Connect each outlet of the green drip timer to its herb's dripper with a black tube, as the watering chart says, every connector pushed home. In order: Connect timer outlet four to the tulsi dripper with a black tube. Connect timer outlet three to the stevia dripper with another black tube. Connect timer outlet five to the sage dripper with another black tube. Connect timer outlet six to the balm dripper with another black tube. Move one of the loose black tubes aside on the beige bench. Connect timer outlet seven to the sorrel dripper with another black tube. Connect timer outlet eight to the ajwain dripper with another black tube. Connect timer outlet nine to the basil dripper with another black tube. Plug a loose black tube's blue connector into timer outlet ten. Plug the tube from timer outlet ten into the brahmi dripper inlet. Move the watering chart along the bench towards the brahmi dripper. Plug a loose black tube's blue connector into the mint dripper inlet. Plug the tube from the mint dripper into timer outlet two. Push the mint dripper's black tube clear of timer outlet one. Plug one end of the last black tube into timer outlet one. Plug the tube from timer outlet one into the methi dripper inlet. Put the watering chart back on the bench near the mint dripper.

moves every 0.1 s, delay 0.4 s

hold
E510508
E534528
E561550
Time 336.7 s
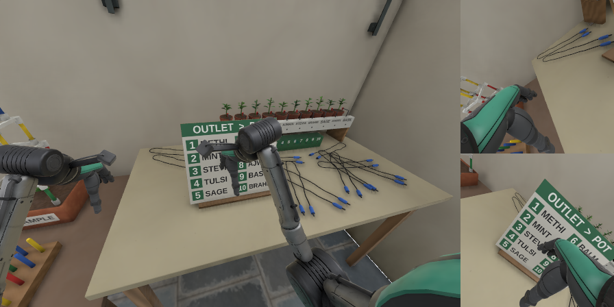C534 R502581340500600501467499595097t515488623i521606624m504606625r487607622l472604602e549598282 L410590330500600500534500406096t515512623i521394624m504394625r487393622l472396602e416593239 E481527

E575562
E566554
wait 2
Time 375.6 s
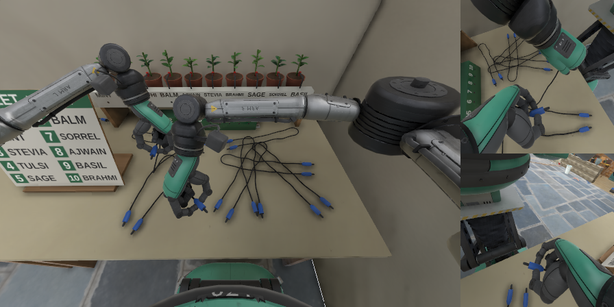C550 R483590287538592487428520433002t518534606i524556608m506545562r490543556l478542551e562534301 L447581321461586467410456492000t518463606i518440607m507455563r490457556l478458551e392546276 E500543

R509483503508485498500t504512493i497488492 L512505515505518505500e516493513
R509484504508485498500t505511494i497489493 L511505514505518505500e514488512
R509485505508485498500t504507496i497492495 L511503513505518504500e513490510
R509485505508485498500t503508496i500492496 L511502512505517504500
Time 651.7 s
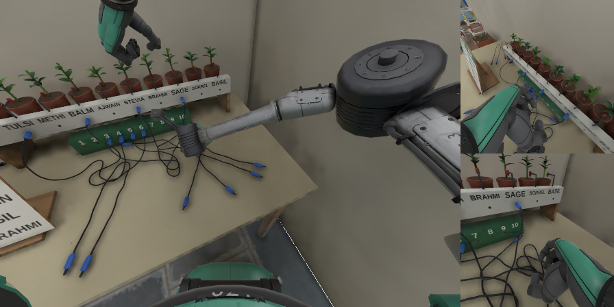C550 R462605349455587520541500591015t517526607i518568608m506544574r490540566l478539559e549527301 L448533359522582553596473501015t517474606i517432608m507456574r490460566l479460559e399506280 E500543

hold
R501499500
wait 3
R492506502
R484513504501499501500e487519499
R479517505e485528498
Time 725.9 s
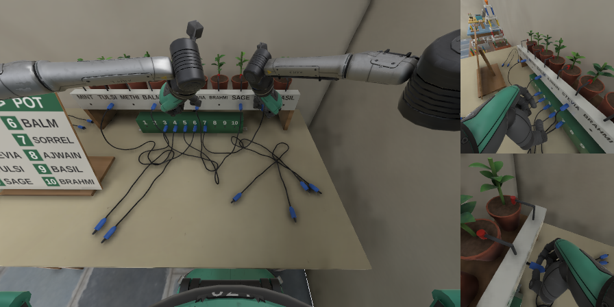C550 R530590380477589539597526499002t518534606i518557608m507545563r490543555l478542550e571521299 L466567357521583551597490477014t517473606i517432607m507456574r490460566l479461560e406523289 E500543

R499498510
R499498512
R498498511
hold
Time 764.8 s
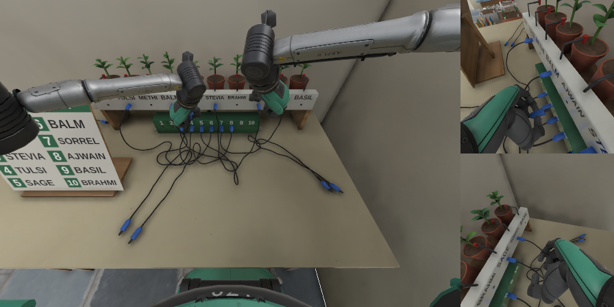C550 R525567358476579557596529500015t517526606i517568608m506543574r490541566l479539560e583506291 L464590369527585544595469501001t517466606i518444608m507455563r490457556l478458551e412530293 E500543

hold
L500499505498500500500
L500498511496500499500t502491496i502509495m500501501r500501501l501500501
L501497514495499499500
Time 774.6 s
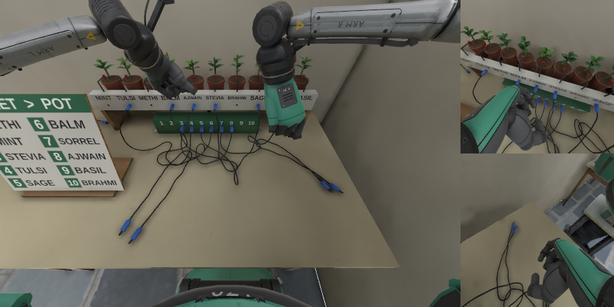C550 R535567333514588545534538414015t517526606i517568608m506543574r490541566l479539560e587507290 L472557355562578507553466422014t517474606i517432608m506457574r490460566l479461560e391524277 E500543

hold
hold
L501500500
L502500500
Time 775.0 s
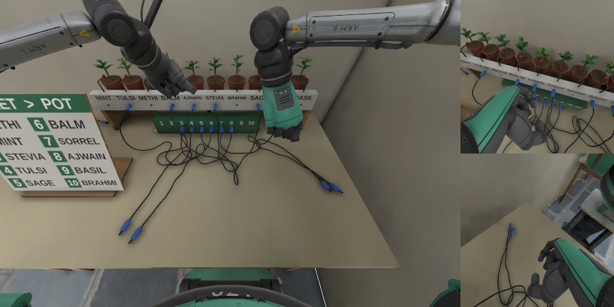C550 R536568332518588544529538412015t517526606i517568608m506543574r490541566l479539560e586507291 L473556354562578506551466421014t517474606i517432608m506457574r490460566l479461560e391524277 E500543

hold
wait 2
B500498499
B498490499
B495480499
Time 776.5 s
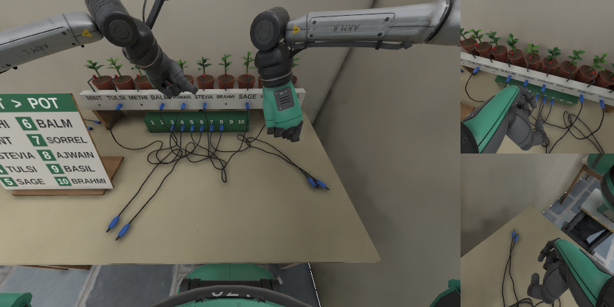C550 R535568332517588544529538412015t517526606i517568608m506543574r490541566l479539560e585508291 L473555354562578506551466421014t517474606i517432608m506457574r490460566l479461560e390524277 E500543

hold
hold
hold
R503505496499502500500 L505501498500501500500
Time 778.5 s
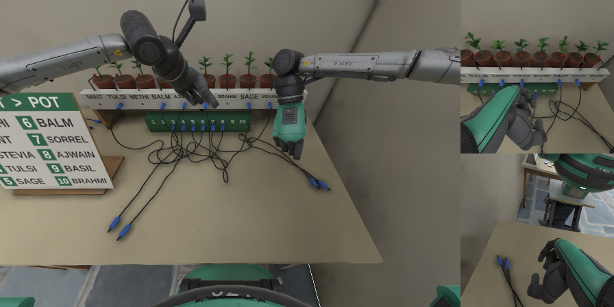C550 R550584326542591506471519406015t517526606i517568608m506543574r490541566l479539560e590518291 L490561348560579491524472407014t517474606i517432608m506457574r490460566l479461560e396527282 E500543

R512512503495517501500 L513503496502508499500
R513513503495517501500 L513504496502509499500
R513515503495517501500 L514505495502509499500
R513519502495518501500 L515504495502508499500
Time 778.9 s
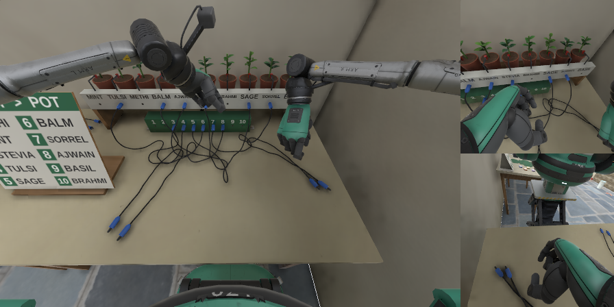C550 R555587326542590488448513415015t517526606i517568608m506543574r490541566l479539560e592522291 L495563346559579486512475404014t517474606i517432608m506457574r490460566l479461560e397528283 E500543

R514523502495518501500 L516504495502508499500
R515530502496517501500e503515498 L517505494502508499500
R514534502497515501500 L518506493501508499500
R510529501498510501500 L514505495501505500500
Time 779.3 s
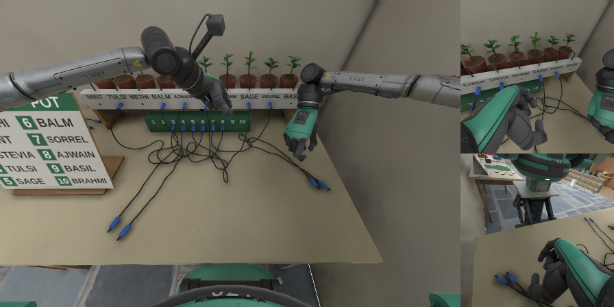C550 R560593326536589471429506430015t517526606i517568608m506543574r490541566l479539560e594527290 L501565344558579481499477403014t517474606i517432608m506457574r490460566l479461560e399530285 E500543

R506521500499506501500 L509503497501503500500e506498504
R502510499 L504501498
R501503499500501500500
hold
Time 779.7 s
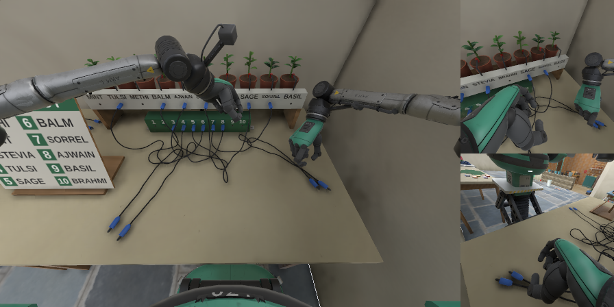C550 R565605326526587458414501450015t517526606i517568608m506543574r490541566l479539560e595534289 L508567342556579476487480403014t517474606i517432608m506457574r490460566l479461560e403532288 E500543

hold
R503507491
R507514482 L500499500
R510517477
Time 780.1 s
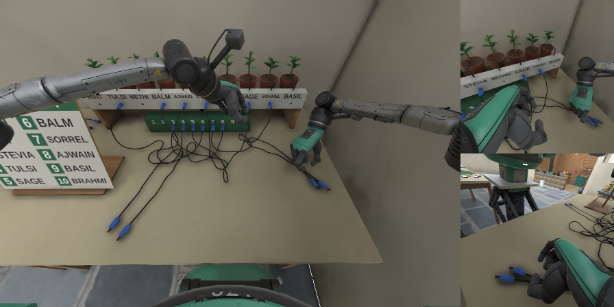C550 R567611326523587455411500455015t517526606i517568608m506543574r490541566l479539560e595537289 L510568341555579475485480403014t517474606i517432608m506457574r490460566l479461560e404531289 E500543

R508515478
R503512485
R497509493
R494507497500501500500
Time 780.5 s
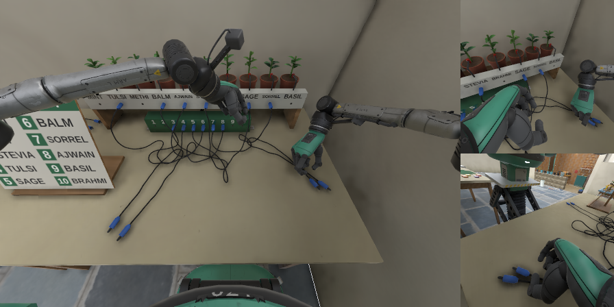C550 R568614322523586455411500455015t517526606i517568608m506543574r490541566l479539560e598537287 L510568341556579475485480403014t517474606i517432608m506457574r490460566l479461560e404531288 E500543

R493506497
R493506496t499500501
R494507496t498499502
R496508497t497498503
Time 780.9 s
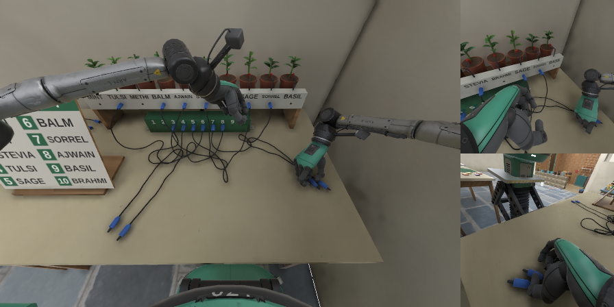C550 R569619316523587456411500455015t517526606i517568608m506543574r490541566l479539560e602539284 L510568341556579475485480403014t517474606i517432608m506457574r490460566l479461560e404531289 E500543

R499509498t496497504
R500509498t495497505
Rt494496505
Rt493496506
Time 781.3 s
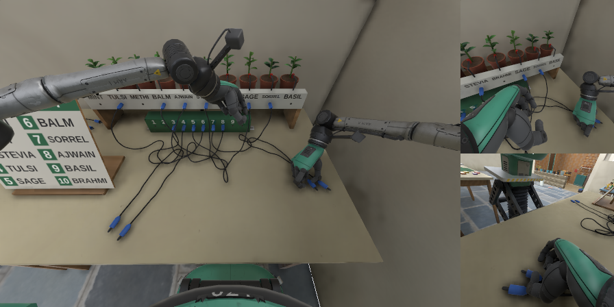C550 R567620315523587456411501455013t520528603i517568608m506543574r490541566l479539560e602539284 L510568341556579475485481403014t517474606i517432608m506457574r490460566l479461560e404531289 E500543

Rt492495506
Rt491494506
R502507498t490493506
R502505498t489493506
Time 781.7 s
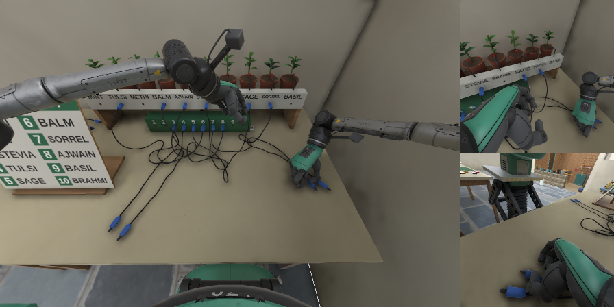C550 R566620315523587456411501455012t521529603i517568608m506543574r490541566l479539560e602539284 L510568341556579475485481403014t517474606i517432608m506457574r490460566l479461560e404531289 E500543

Rt489493506
Rt490493505
Rt490494505
Rt490494504
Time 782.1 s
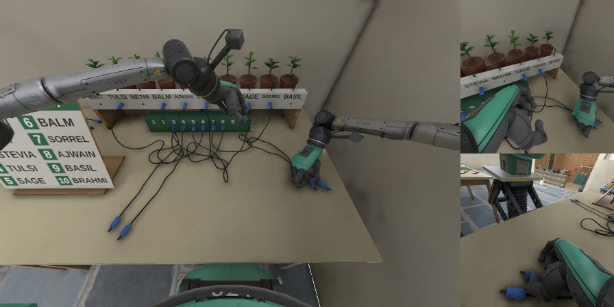C550 R566620315523587456411501455013t520529605i517568608m506543574r490541566l479539560e602539284 L510568341556579475485481403014t517474606i517432608m506457574r490460566l479461560e404531289 E500543

Rt495498502i500497500
Rt499503500i501495500
hold
Rt499503500i501495500
R501506498i500495500
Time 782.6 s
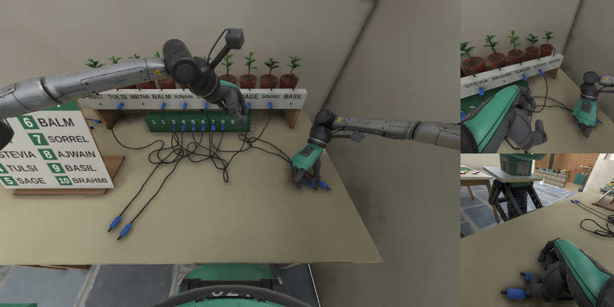C550 R566619315523587456411501455015t518526607i517568608m506543574r490541566l479539560e603538284 L510567341556579475485481403014t517474606i517432608m506457574r490460566l479461560e404531289 E500543

Rt497500502i500495500
Rt497501503i500495500
Rt498501503i501495500
Rt498501503i501495500
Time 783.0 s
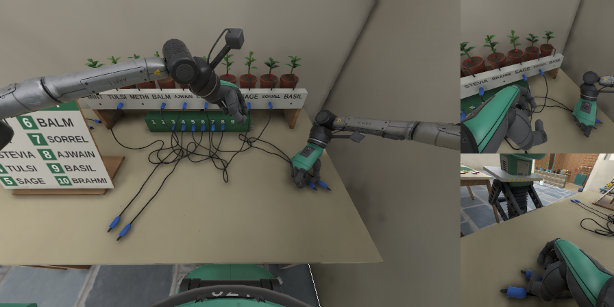C550 R566620315523587456411501455007t520531604i518563608m506543574r490541566l479539560e602539284 L510568341556579475485480403014t517474606i517432608m506457574r490460566l479461560e404531289 E500543

Rt498501503i501495500
Rt497501503i500495500
Rt497500503
Rt498499503
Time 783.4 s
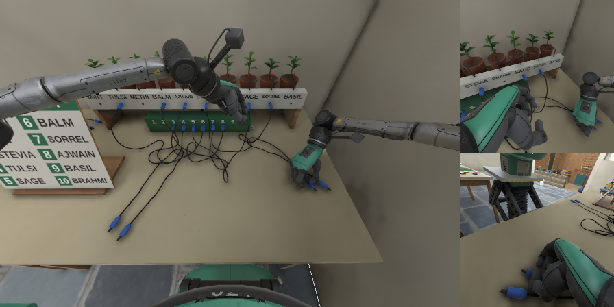C550 R566620315523587456411501455000t520535604i518557608m506543574r490541566l479539560e603539284 L510567341556579475485481403014t517474606i517432608m506457574r490460566l479461560e404531289 E500543

Rt498499503
Rt498500503
R502503500t498500503
Rt498500503
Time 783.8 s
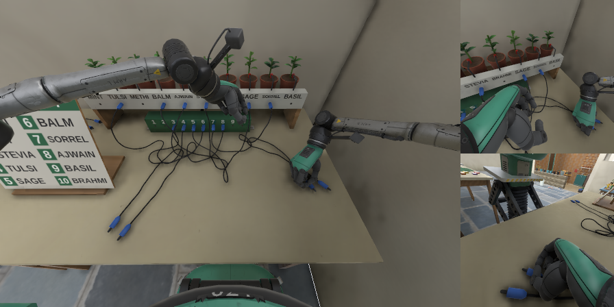C550 R566620315523587456411500455000t520541603i519553609m506543574r490541566l479539560e603539284 L510567341556579475485481403014t517474606i517432608m506457574r490460566l479461560e404531289 E500543

Rt498496502i501497498
Rt498499501i501494496r500500499l500500499
Rt499503498i502490493m500500497r500500497l500500498
Rt500508496i503486491l500500497
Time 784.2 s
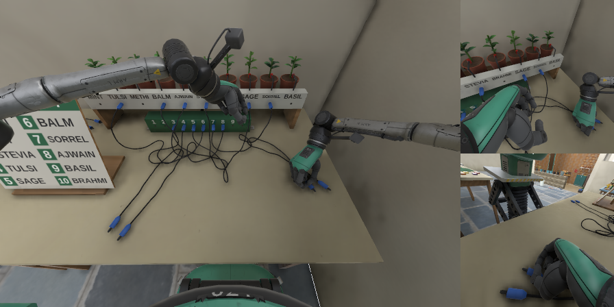C550 R566620315523587456411500455000t520543604i519554610m506543574r490541566l479539560e603539284 L510567341556579475485481403014t517474606i517432608m506457574r490460566l479461560e404531289 E500543

Ri503486491m500500497r500500497l501500497
Rt499504499i501490494m500500497r500500497l501501497
Rt499500501i501495497m500500497r500500497
Rt499498501i501497498m500500497r500500497l500500498
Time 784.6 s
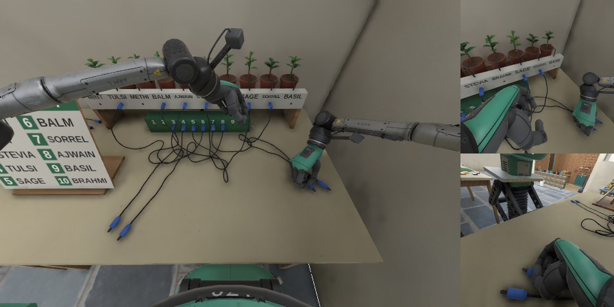C550 R566620315522587456411500455000t519543604i519553609m506543573r490540565l479539559e602539284 L510567341556579475485480403014t517474606i517432608m506457574r490460566l479461560e404531289 E500543

R501500500m500500497r500500497l500500498
Rm500501498r499501498l500501499
Rm500501500r499501500l500501500
R500501500
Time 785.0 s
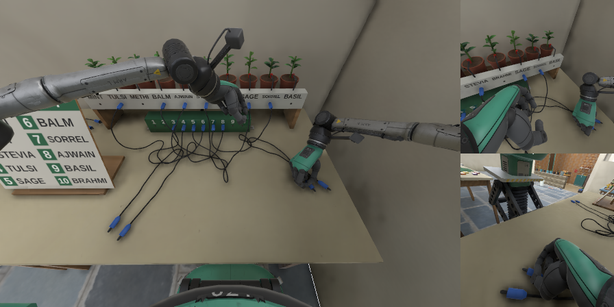C550 R566620315522587456411500455000t519542604i519552608m506543569r490540561l479540555e603539284 L510567341556579475485481403014t517474606i517432608m506457574r490460566l479461560e404531289 E500543

R500500500m500500501l500500501
Rr500500501
Rm500500501
Rt499500501
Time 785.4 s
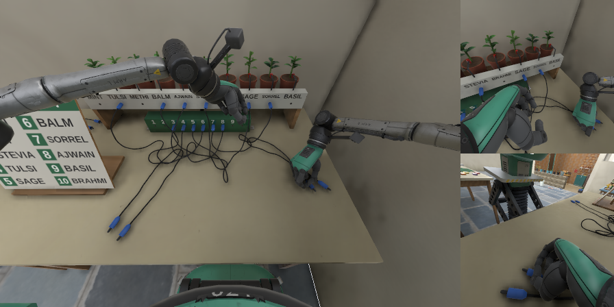C550 R566620314522587456411500455000t519541604i520552608m506544566r490541559l479540553e602539284 L510568341556579475485480403014t517474606i517432608m506457574r490460566l479461560e404531289 E500543

R500500500
Ri500497498
hold
hold
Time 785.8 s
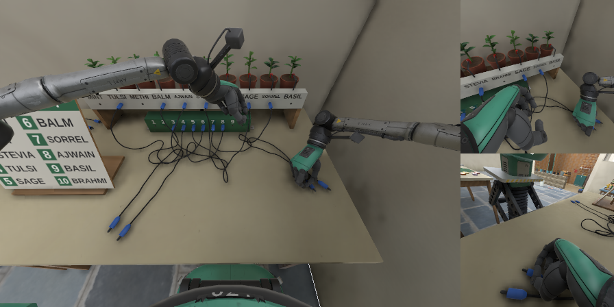C550 R566620314522587455411500455000t519541604i520552608m506544567r490541560l478540554e602539284 L510568341556579475485480403014t517474606i517432608m506457574r490460566l479461560e404531289 E500543

hold
Rt499500501i500498499l501500501
Rt499494503i499505500m500500502r500500502l500500502
Rt499489502i499512500m500499505r500498503
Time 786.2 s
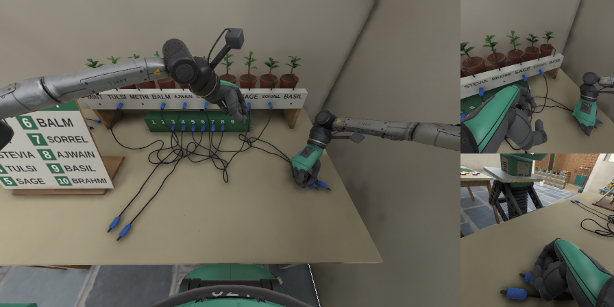C550 R566620315522587455411500455000t519540604i519552608m506544568r490541560l478540554e602539284 L510568341556579475485480403014t517474606i517432608m506457574r490460566l479461560e404531289 E500543

Rt499489500i498515499r500498504
Rt500489500i499511500m500499504r500499503l500500502
Rt499491501m500500502
Rr500501501
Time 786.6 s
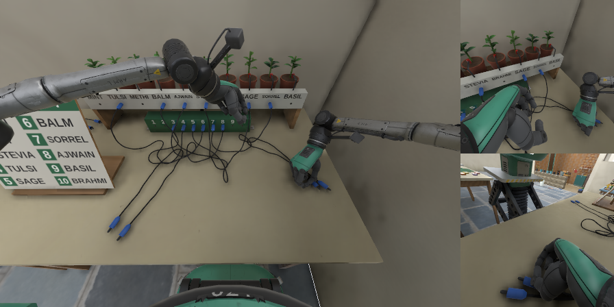C550 R566620315522587455411500455000t518540605i519553608m506544568r490541561l479540555e602539284 L510568341556579475485480403014t517474606i517432608m506457574r490460566l479461560e404531289 E500543

Rt499496501r500501501l500500501
hold
hold
R501500499t499500500l501499501
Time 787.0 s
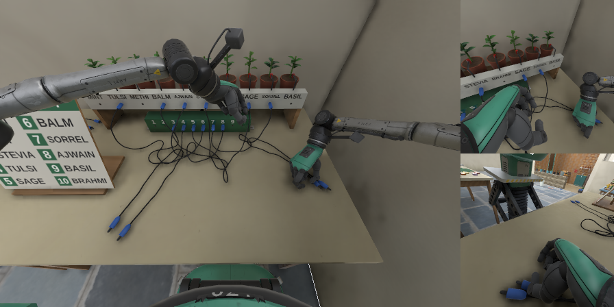C550 R566620315523587456411500455014t518526606i517567608m506543574r490539565l478540558e602539284 L510568341556579475485480403014t517474606i517432608m506457574r490460566l479461560e404531289 E500543

R502498499t499501500
R502494499t499502500
R501486500t500502500
R500480500t501502500
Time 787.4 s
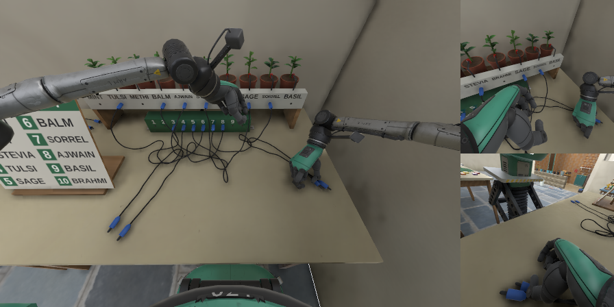C550 R566619315523587456411500455018t518523607i518567608m506543574r490540566l478540558e602539284 L510568341556579475485480403014t517474606i517432608m506457574r490460566l479461560e404531289 E500543

R500477499
R500481499
R500489500t500501500
hold
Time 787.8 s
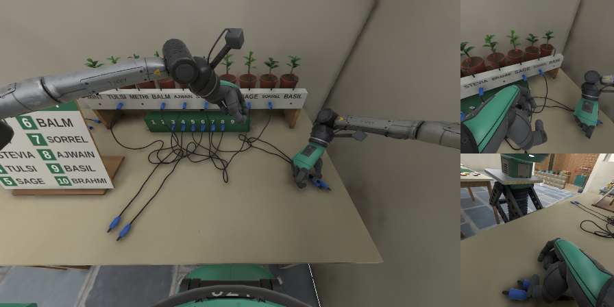C550 R566617314522587456411500455016t517525607i518567608m506543574r490540566l479539559e604537283 L510568341556579475485480403014t517474606i517432608m506457574r490460566l479461560e404531288 E500543

hold
hold
hold
R501507505500498500500
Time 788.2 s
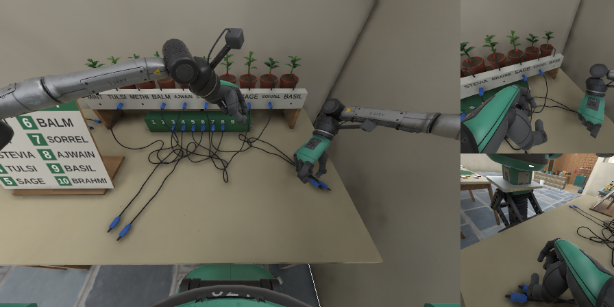C550 R566609314522587456411500455015t517526607i518567608m506543574r490540566l479539559e606534281 L510568341556579475485480403014t517474606i517432608m506457574r490460566l479461560e404531289 E500543

R503515510500496500500
R503519512500495500500
R503518512500495500500
R502516507
R501514502
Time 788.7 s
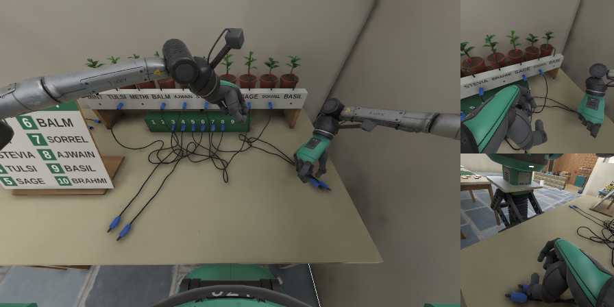C550 R566610315523587456411500454014t517526607i518567608m506543574r490540566l479539559e605535282 L510568341556579475485480403014t517474606i517432608m506457574r490460566l479461560e404531289 E500543

R501510500
R500506500
R500504500
R500503500
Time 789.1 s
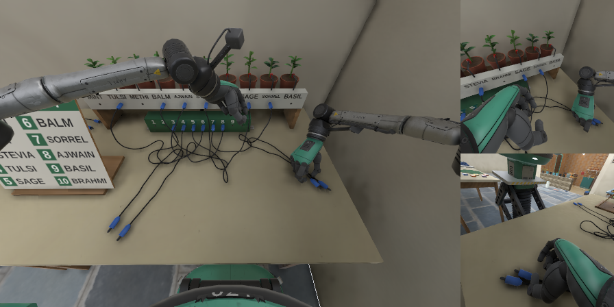C550 R568618319525586456414499449014t517526607i518567608m506543574r490540566l479539559e598540287 L510568341556579475485480403014t517474606i517432608m506457574r490460566l479461560e404531288 E500543

R500503500
hold
hold
Rt499499501
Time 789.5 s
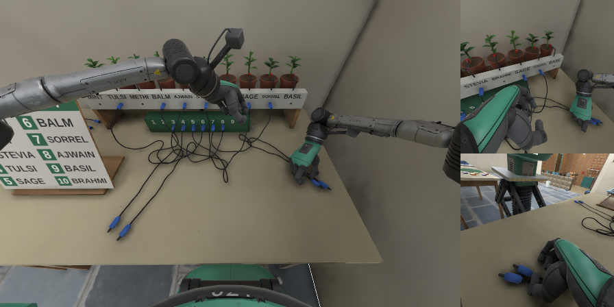C550 R568621320525587457414500449014t517527606i518567608m506543574r490540566l479539559e597541287 L510568341556579475485480403014t517474606i517432608m506457574r490460566l479461560e404531289 E500543

R500501498
R500501495t499498501
R501501492
R501501490
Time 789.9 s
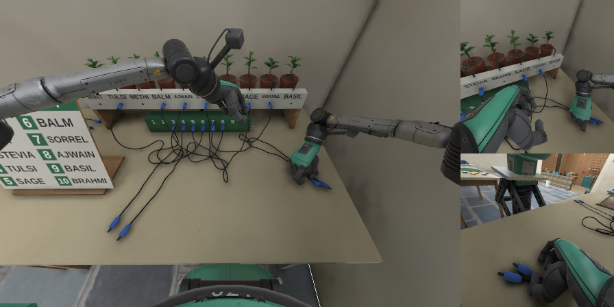C550 R568622320525587457414500449014t518527606i518567608m506543574r490540566l479539559e597541288 L510568341556579475485480403014t517474606i517432608m506457574r490460566l479461560e404531289 E500543

R501501490500500500500
R502502491
R502502492t499499502
hold
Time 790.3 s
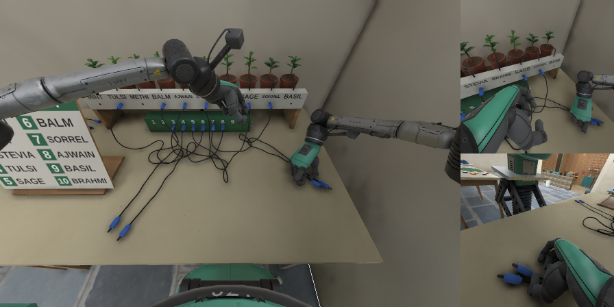C550 R568622319525587457414500449014t517526606i518567608m506543574r490540566l479539559e598541287 L510568341556579475485480403014t517474606i517432608m506457574r490460566l479461560e404531289 E500543

hold
R501502498
hold
hold
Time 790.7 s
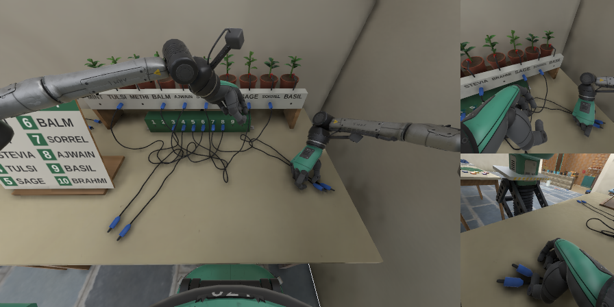C550 R568622315526587457414500449015t517526606i518567608m506543574r490540566l479539559e601540285 L510568341556579475485480403014t517474606i517432608m506457574r490460566l479461560e404531289 E500543

R501499498
R500495499t499499502
R500493499
R501492501500500500500
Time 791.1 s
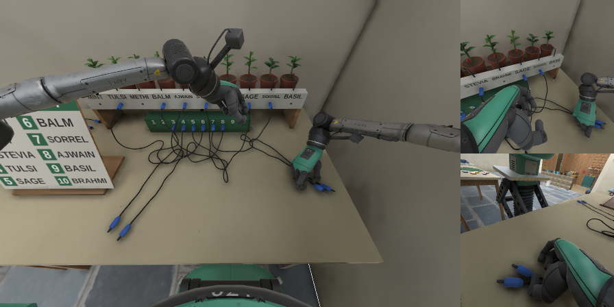C550 R568622315526587457414500449015t517526606i518567608m506543574r490540566l479539559e601540285 L510568341556579475485480403014t517474606i517432608m506457574r490460566l479461560e404531289 E500543

R505493503501500497500t501501499
R508496506503500495500
R510498507504500494500
R511499507503500494500
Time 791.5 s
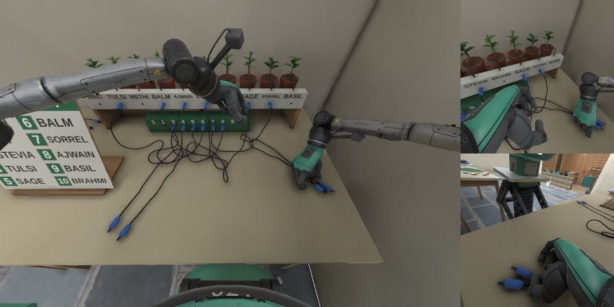C550 R568620315526587457414500449016t516525608i518567608m506543574r490540566l479539559e602539284 L510568341556579475485480403014t517474606i517432608m506457574r490460566l479461560e404531289 E500543

R512499507503500494500
R511499506503500494500
R507499504503500496500
hold
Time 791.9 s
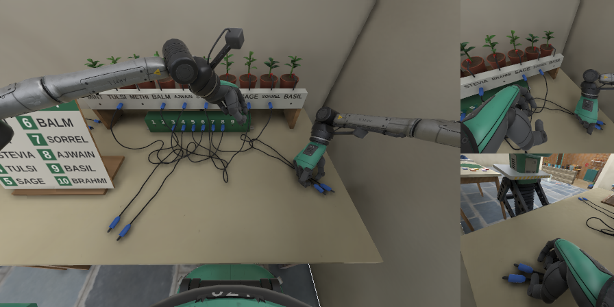C550 R571618317531586460414507449015t517526607i518567608m506543574r490540566l479539559e602538284 L510568341556579475485480403014t517474606i517432608m506457574r490460566l479461560e404531289 E500543

hold
hold
hold
hold
